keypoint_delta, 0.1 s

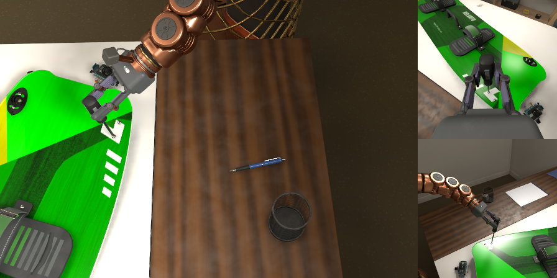R -242 861 518, -75 48 -44, -55 -9 83, 27. Camera 1082, -1 89 46, 100 1 0

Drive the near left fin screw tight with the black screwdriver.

R485497516517503492539509444
